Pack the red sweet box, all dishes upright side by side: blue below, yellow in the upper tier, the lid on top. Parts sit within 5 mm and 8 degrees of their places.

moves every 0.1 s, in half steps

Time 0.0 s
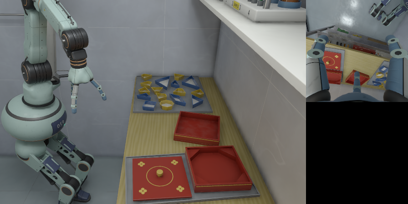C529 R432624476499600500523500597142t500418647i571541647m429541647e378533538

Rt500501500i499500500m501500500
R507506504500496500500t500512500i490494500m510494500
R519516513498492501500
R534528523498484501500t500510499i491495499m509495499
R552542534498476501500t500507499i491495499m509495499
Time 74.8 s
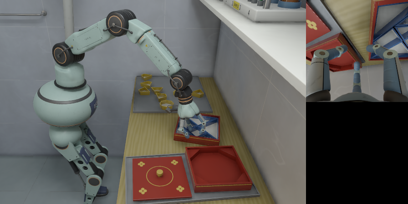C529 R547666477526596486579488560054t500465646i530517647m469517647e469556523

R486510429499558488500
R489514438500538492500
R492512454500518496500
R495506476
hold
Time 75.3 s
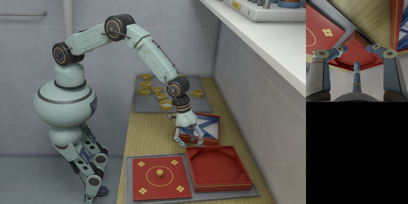C529 R544669463526594478592483534054t500465646i530517647m469517647e468559517

hold
hold
hold
R498514498500500502500
R498528494500500504500
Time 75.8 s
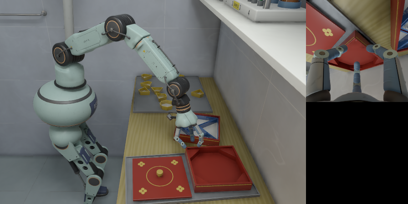C529 R544669463525594478592483534054t500465646i530517647m469517647e469560517

R498536496
R500536498
R500536500
R500534500
R500530500
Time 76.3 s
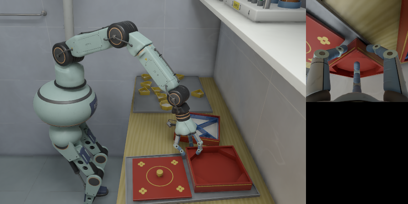C529 R543679462524594478593484534054t500465646i530517647m469517647e471567515

R500526500
R500514500
R498506500
hold
Rt500498501
hold
Rt500504501i496497500m505498500
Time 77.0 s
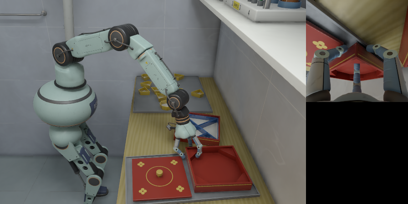C529 R543683462524594478593484534054t500465647i530517647m469517647e472569515

Rt500505500
Rt500506500i496498500m505497500
Rt500506500i499500500m505497500
Rt500502499i498499499m502499499
Rt500509496i488493495m512493495
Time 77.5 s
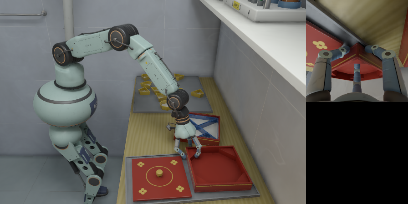C529 R543683462524594478593484534044t500471647i526515646m474516647e472569515

Rt500518492i477487489m523486488
Rt500523490i472484485m529482483
R500496500t500522490
R500480500500500498500i474486486
R500462500498500496500
R498450500496500494500
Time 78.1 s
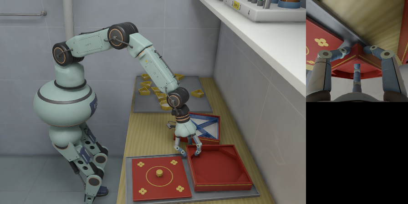C529 R543679462525594478592484534039t500473645i523513645m475515647e471566515

R498444502494500494500
R499446522494504494500
R500456548494506494500t500520491m531482481
R502474576496508494500
R501490594498510496500m530483482
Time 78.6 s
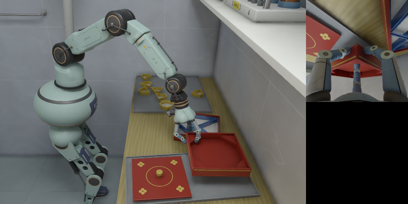C529 R543668472527593474593482531039t500474645i523514645m474515647e468554523

R501500602498512498500m531482481
R501502606498512498500
R501500606498512498500
R501500604498512498500
R501500604498512496500
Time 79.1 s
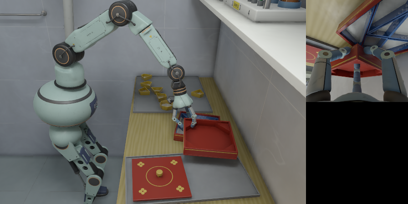C529 R544668500524592471596482521039t500474645i523514645m474515647e470548539

R501502604498512496500
R501502604498512498500
R501500604498512498500
R501500602498510498500
R501500596498510498500
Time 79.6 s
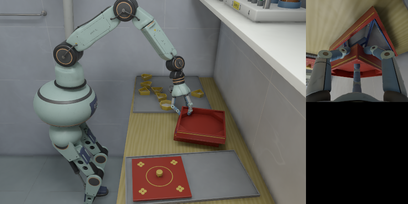C529 R544669529522592468598481511039t500474645i523514645m474515647e472546554

R502502574498508498500
R500500548498506498500t499520492i475486487
R501498524
hold
hold
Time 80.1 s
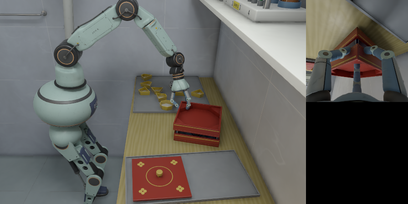C529 R544670541520592467598481506039t500474645i523514645m474515647e473547561

R500498498496500498500
hold
hold
R498502502496498498500
R498510504496494498500
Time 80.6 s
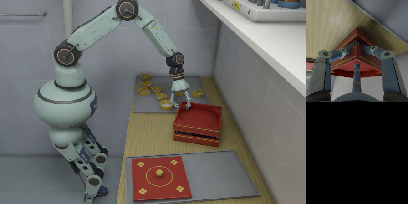C529 R544670540521592466598481507039t500473645i523514645m474515647e473547561

R498514506496494498500
R500510504496496498500
R500504502496498498500
hold
hold
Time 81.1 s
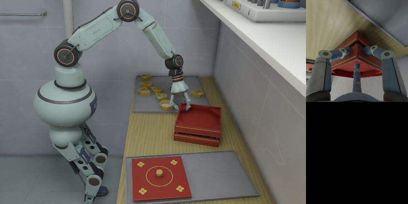C529 R544673541522591466598481510039t500473645i523514645m474515647e474549562

Rt499520492i475487488m531483480
R500498500
R500502498
R500506498
R500506498496500500500
R500506500
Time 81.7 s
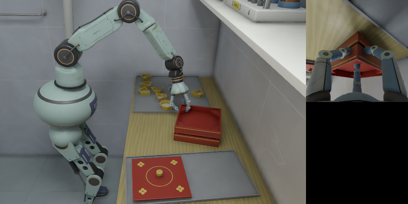C529 R544675541521591465598482510039t500474645i523514645m474515647e474550562

R502506502t499519492
R502506500
R500502500
hold
hold
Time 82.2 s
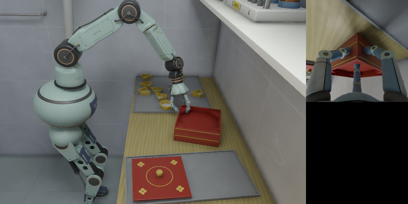C529 R544676541521591465598481510040t500474645i523515645m474515647e475551562

R500502500500500500500t499514495i482490492m525486486
Rt500505499i493496498m509495497
Rt500499500i501500500m499501500
Rt500497500i503501500m497502500
Rt500495500i504502500m496502500
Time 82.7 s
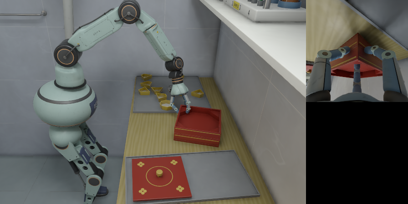C529 R544676541521592466598482510045t500471646i525516645m471517648e475551561

Rt500490501i509504501m493504499
Rm495503499
Rm497501499
hold
hold
R500498500
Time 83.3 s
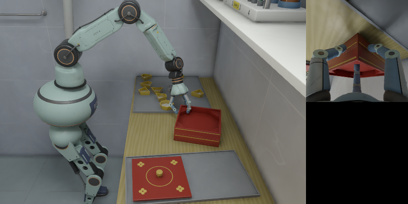C529 R544676541521591465598481510061t500462647i533519646m466519646e475551562

R500484500m501500500
R500466500
R500446500
R500438500
R500446500
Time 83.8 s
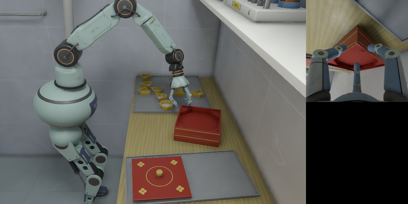C529 R544664541521591466598481511060t500462647i533519646m467519647e471544562

R500464500
R500484500
R500494500
hold
hold
R501502522502498500500t500506500i495497500m505497500
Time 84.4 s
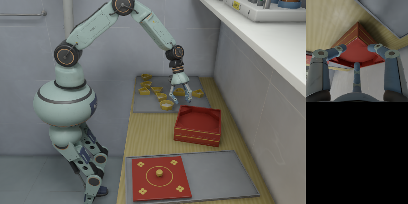C529 R544661541521591465598481510060t500462647i533519646m467519647e468542561

R500502548506498502500t500512500i490494500m510494500
R500502580508498502500t500512500i490494500m510494500
R499502604510498501500t500512500i490494500m510494500
R500502620512498501500t500505500i491494500m509495500
R502500624512496503500t500505500i496497500m504497500
